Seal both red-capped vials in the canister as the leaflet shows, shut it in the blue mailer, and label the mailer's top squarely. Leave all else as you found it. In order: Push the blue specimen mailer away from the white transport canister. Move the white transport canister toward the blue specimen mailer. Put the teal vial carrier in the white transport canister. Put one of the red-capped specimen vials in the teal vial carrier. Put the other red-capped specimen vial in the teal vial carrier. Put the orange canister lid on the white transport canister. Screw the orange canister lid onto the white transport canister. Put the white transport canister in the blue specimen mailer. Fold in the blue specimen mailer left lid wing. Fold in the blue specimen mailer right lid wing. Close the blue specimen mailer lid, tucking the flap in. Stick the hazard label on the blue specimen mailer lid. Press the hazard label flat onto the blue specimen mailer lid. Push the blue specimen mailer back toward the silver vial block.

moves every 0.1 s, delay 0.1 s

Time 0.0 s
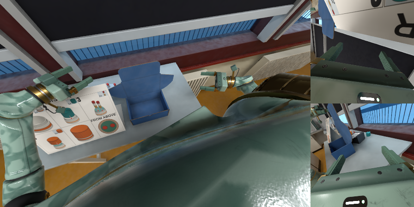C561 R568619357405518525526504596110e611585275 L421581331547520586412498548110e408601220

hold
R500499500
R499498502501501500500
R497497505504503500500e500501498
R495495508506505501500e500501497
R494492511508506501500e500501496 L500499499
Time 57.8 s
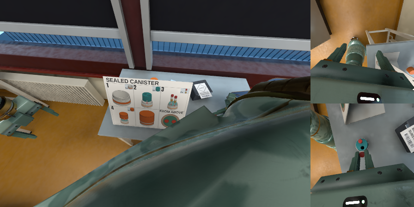C561 R579631302457590504509500600015e602582227 L390603282500600500543500590089e375565213

R501501499
hold
R498500500
R489503501
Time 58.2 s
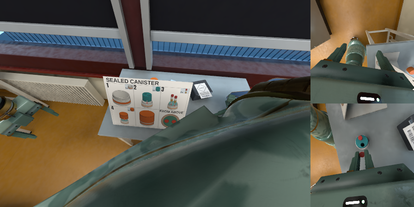C561 R580632302458591503508500600015e602582227 L390603282500600500543500590089e375565213

R480506502
R481507502
R486506501e491510501
R493506500
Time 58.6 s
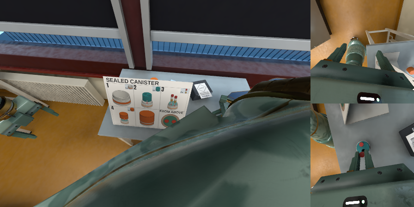C561 R573635302458591503508500600015e601584228 L390603282500600500543500590089e375565213

R498506500
R500507500
R500509500
R500512499
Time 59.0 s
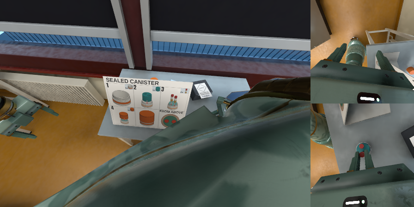C561 R572637302458591503508500600015e598587228 L390603282500600500543500590089e375565213

R500514499
R500515500
R500515500e489509501
R500509500e491506500
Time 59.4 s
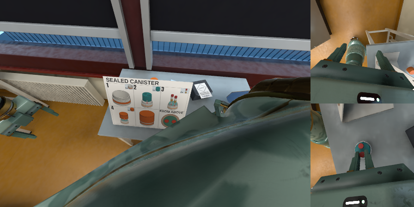C561 R572644302458591503508500600015e595589228 L390603282500600500543500590089e375565213

hold
R501500499
hold
R500500500500500500510
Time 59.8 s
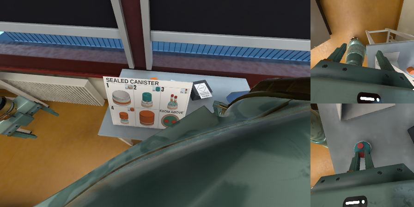C561 R572646302458591504508500600015e592591228 L390603282500600500543500590089e375565213

hold
hold
hold
R501498500
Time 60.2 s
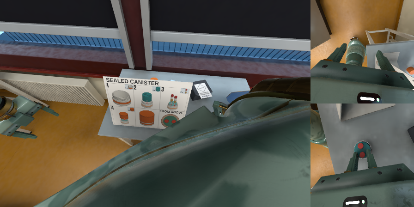C561 R572646302458591504508500600025e592591228 L390603282500600500543500590089e375565213

R502493500
R504488499
R506482499
R505476500500499500521e516487501
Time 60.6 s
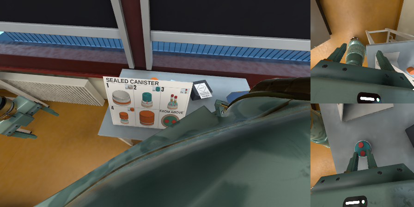C561 R573642302458591504508500600025e594589227 L390603282500600500543500590089e375565213

R499471499500492501500e522484506
R492468498500485501525e528481513
R487467500500481501500e531480521
R484467504500480502519e532480529
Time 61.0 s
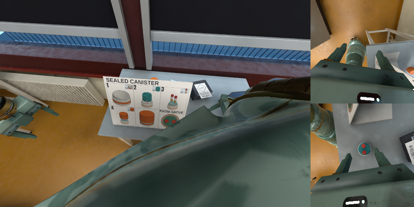C561 R572629302458591498494500600067e604582230 L390603282500600500543500590089e375565213

R480468511499481504500e532482542
R476472520498482506506e528487554
R473481532497486508500e519495563
R471490542497492509500e508502566
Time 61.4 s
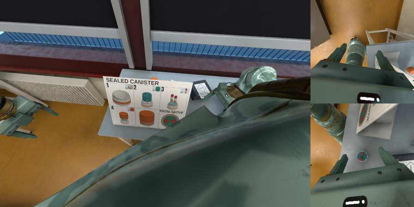C561 R563617308455588484467500594092e617575247 L390603282500600500543500590089e375565213

R470497547497496510500e499507563
R471501549496498511500e492508559
R471502550496499511500e486508555
R471503550497500511500e481508551
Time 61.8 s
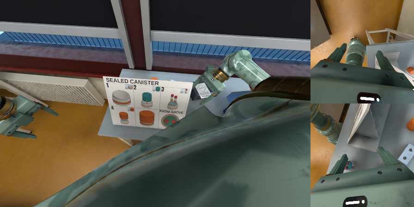C561 R551616327445580475460501592092e618577274 L390603282500600500543500590089e375565213

R471503549497500511500e477509548
R471504549497501510500e471512545
R469506548498503509500e465516539
R467509545498506508500e461518532
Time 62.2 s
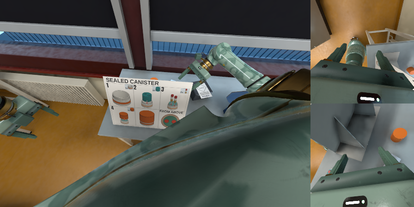C561 R539617348434569470460501592092e608580296 L390603282500600500543500590089e375565213

R465514540499510506500e461521522
R463519536500514503500e463522514
R462523531500517501500e466522505
R463524527501519499500e469521499
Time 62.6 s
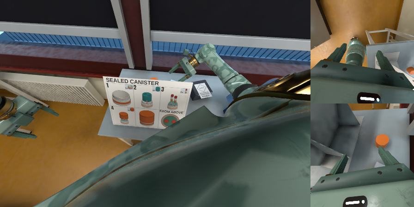C561 R525623364426564479474501597092e592587307 L390603282500600500543500590089e375565213

R465525523501520498500
R467525521501521498500
R467525521501521498500
R469523519501519498500
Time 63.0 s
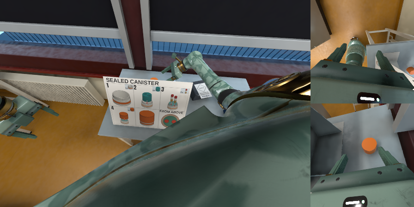C561 R511634375424566501502501600092e580595307 L390603282500600500543500590089e375565213

R480515511501512498500
hold
R498501500
hold
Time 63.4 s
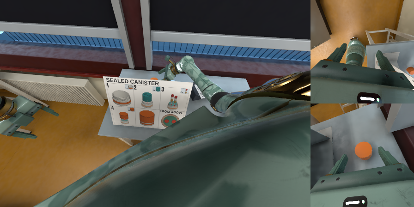C561 R504639379427567512516500599092e573598306 L390603282500600500543500590089e375565213

hold
Re507496502
Re515490507
Re519485511
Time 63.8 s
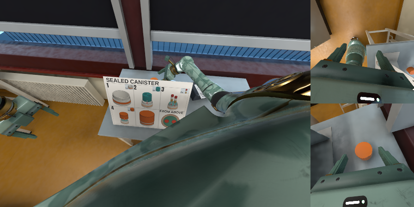C561 R504639379427567512516500599092e574598306 L390603282500600500543500590089e375565213

R501499500e519483512
Re516482512
Re511486508
hold
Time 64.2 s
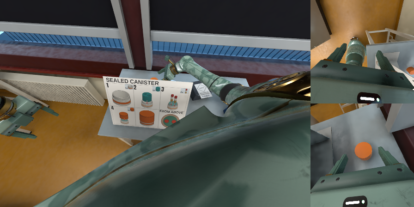C561 R504639379427567512517500599092e582591311 L390603282500600500543500590089e375565213

R500499500
hold
hold
R489512501
R479524503
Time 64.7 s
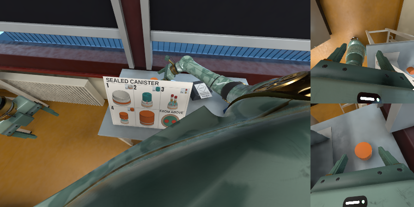C561 R504639379427567512517500599092e583590312 L390603282500600500543500590089e375565213

R481528502
R491524500
R498515499
R500506500
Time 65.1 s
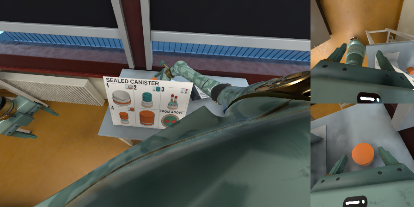C561 R497649380427567512516501599092e573594312 L390603282500600500543500590089e375565213

hold
hold
R500500499500500500460
R500500499500500500460
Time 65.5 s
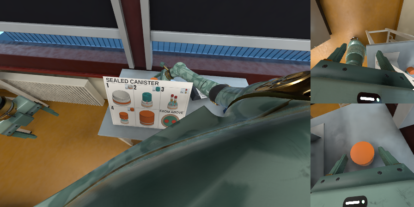C561 R497651380427567512517500599092e571594313 L390603282500600500543500590089e375565213

R500500500500500500460
R500500500500500500490
R500499500500500500490
R500496500501500500490
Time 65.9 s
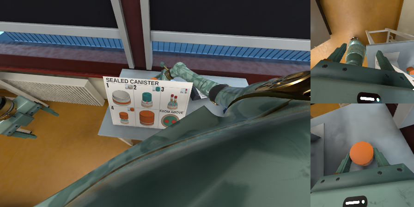C561 R497651380427567512517500599064e571594313 L390603282500600500543500590089e375565213

R500490500
R501482499
R504475499
R519470496
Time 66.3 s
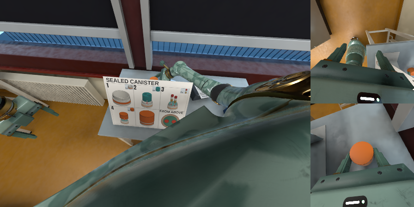C561 R497647380427567513517500599064e574593313 L390603282500600500543500590089e375565213

R536468492499498499500
R545467489499497499500
R547467489499497499500
R546468488500498499500
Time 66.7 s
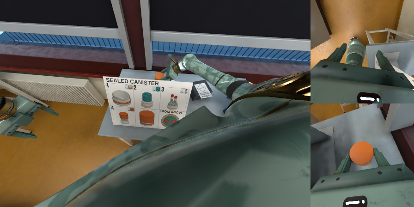C561 R510634377428568511515500599064e589586311 L390603282500600500543500590089e375565213

R545469486
R542473481500501500500
R538477476500503501500
R530483472501505503500e533475468
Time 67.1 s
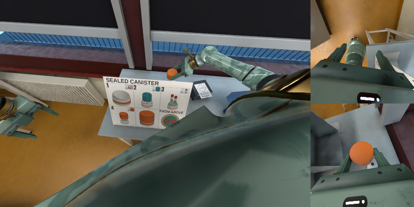C561 R528622370429569511515499599064e608571305 L390603282500600500543500590089e375565213

R523488469501507504500e523498457
R521492467501509504500e517512446
R522494461501511504500e513516434
R523496454502514505500e506520420
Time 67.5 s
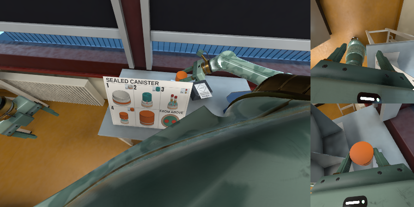C561 R539616358427565519524499597064e619567288 L390603282500600500543500590089e375565213

R523497451503515506500e498516412
R523496450503515506500e489509411
R524498451502513505500e476509412
R527503453501510504500e461514416
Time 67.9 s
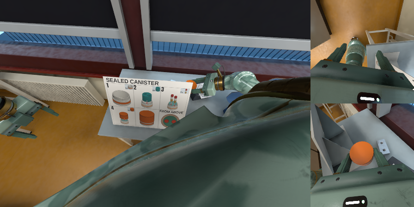C561 R547614338427558536544498590064e619573252 L390603282500600500543500590089e375565213

R529507456e456513432
R531512458499500500500e459510450
R534517462498495498500e469508470
R536521466497491496500e479509486
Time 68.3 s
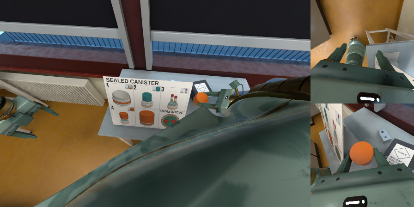C561 R559616319429556543551499586064e603578223 L390603282500600500543500590089e375565213

R537523469496488495500e488509497
R537524471496487494500e500502502
R537523472497487494500e506498504
R536522472497487494500e506499505
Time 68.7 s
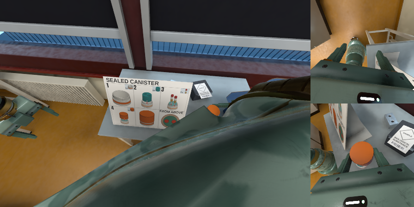C561 R575626306427562530537499593064e597581220 L390603282500600500543500590089e375565213

R524515481498492496500e504500504
R510506492499497498500e502500502
hold
hold
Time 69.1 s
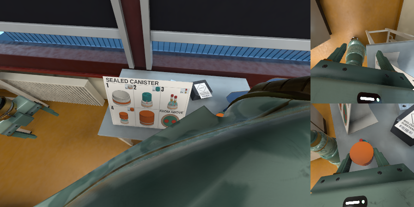C561 R584632298428567519526500597064e598580221 L390603282500600500543500590089e375565213

R490501503
R481501506
R476501507
R475503507
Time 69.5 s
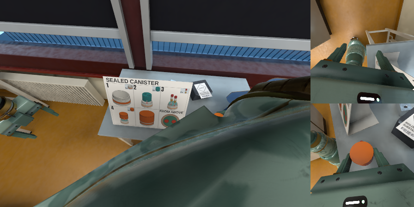C561 R581632300428567519526500597064e597581221 L390603282500600500543500590089e375565213

R475506507e488513503
R476509506e487514504
R485514504e488513504
R495518501e491511505
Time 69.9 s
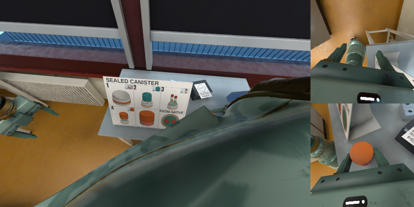C561 R570635302428567519525500597064e593586222 L390603282500600500543500590089e375565213

R499517499e493508504
R500514499e494506503
R501511500e496505503
R500508500e497504503
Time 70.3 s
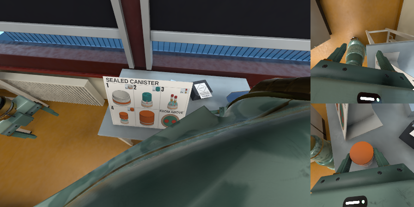C561 R569641303428567519526500597064e589590223 L390603282500600500543500590089e375565213

R500506500e497503502
R500505499499500500500e498502502
hold
hold
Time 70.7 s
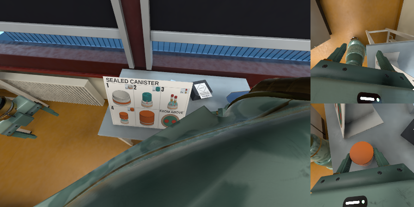C561 R569644303428566519526500597064e588591224 L390603282500600500543500590089e375565213

hold
R500501500500500499515
hold
hold
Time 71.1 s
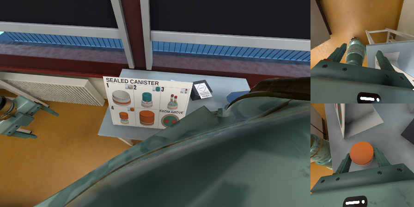C561 R569645303428567519526500597079e588592224 L390603282500600500543500590089e375565213

hold
R501498499
R505492499
R508484498
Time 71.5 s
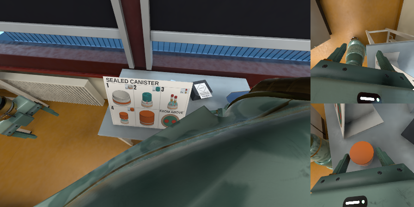C561 R569644303428567519526500597079e588591224 L390603282500600500543500590089e375565213

R512476497
R515471497e516483494
R513469499e515484496
R510470501
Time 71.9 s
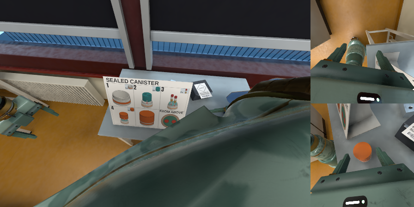C561 R574634302429567519526500597079e594585222 L390603282500600500543500590089e375565213

R509470502
R509473502e511489500
R505484501
hold
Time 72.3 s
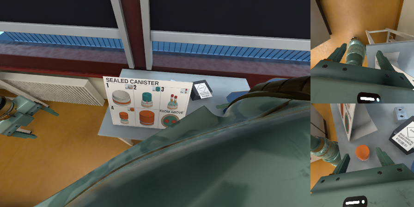C561 R578622302428567519526500597079e600579221 L390603282500600500543500590089e375565213

hold
hold
B499499499
B498497498
B496494495
